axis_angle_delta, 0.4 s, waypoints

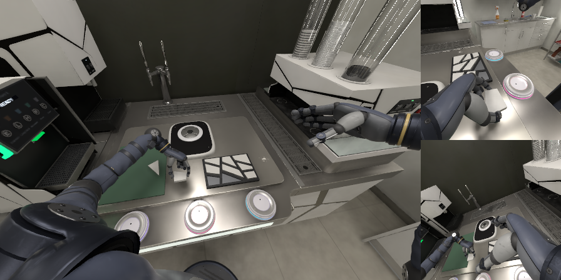R 468 -73 1383, -22 85 -47, 97 25 -2, 96, tips 15 -12 123, 21 106 124, 4 106 125, -13 107 122, -28 104 102. L 409 307 1019, -49 -27 -83, -50 87 1, 36, tips 16 -12 124, 15 -83 125, 6 -45 63, -10 -43 56, -22 -42 51. Camera 126 32 1596, 67 28 -69, 39 -92 0

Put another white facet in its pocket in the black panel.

right position: 0.0 0.0 0.0
left position: 6.0 -10.4 -1.7; rotation: 0.06 0.00 -1.00 1.5; gripper: 2.1; thumb: 0.1 -1.4 -0.2; index: 0.1 1.4 -0.1; middle: 0.0 0.0 0.0; ring: 0.0 0.0 0.0; little: 0.0 0.0 0.0
